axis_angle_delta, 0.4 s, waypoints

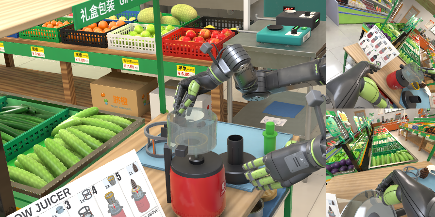R 559 -73 303, 45 52 -72, 69 -72 -10, 0, tips 15 40 124, 21 50 125, 4 51 125, -12 48 121, -28 49 109. L 333 285 346, 15 -88 -45, -89 -32 32, 96, tips 15 12 123, 21 -106 124, 4 -106 125, -13 -107 122, -28 -104 102. Base. Camera 453 1290 905, 10 -91 -40, -99 -8 -6

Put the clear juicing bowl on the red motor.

right position: 0.0 -0.1 -0.9; rotation: 0.07 0.44 0.89 7.3; thumb: 0.8 4.1 -2.6; index: -0.3 -2.4 -1.4; middle: 0.1 -1.1 -0.6; ring: 0.1 -0.5 -0.2; little: 0.0 0.0 0.0
left position: 0.0 0.0 0.0; rotation: 0.57 0.82 -0.01 0.1; thumb: 0.0 0.0 0.0; index: 0.0 0.0 0.0; middle: 0.0 0.0 0.0
base: 0.0 0.0 0.0
